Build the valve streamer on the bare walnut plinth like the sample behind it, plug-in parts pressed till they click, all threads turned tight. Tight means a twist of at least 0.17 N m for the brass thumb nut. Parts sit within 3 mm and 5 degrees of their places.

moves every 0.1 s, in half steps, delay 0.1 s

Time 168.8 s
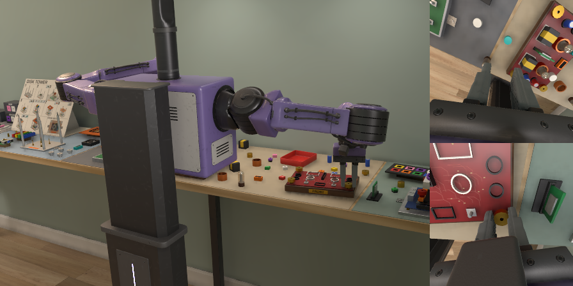C516 R596642598500600500594500467022e583571517 L448609690500600500597500477032e367564672

R500500500500558500500
R500500500500558500500
R500500500500556500500
R500500500500556500500
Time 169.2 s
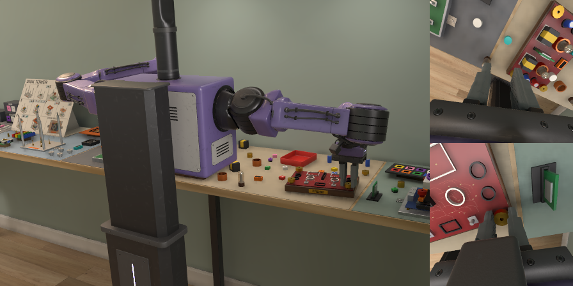C516 R596642598500600500580500440022e583571517 L448609690500600500597500477032e367564672

R500500500500556500500
R500500500500558500500
R500500500502556501500
R500500500500492500500
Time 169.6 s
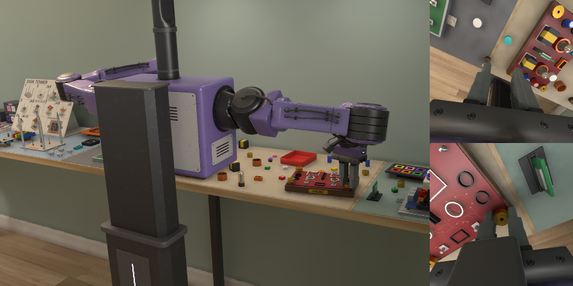C516 R596642598500600500560500420022e583571517 L448609690500600500597500477032e367564672

hold
hold
hold
hold
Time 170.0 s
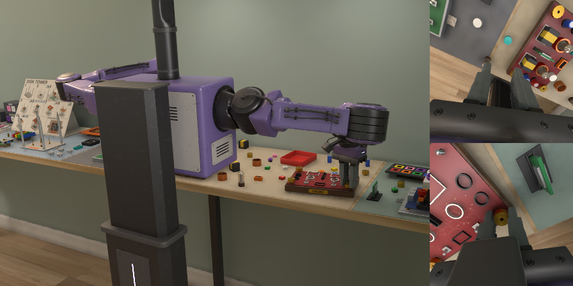C516 R596642598500600500564500423022e583571517 L448609690500600500597500477032e367564672

R500500500500506500500
R500500500500516500500
R500500500500518500500
hold
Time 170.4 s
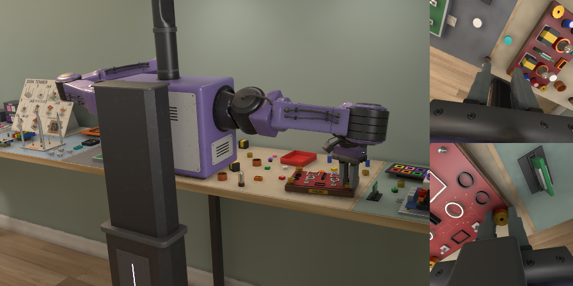C516 R596642598500600500562500422022e583571517 L448609690500600500597500477032e367564672

hold
hold
hold
R500500500500502500517
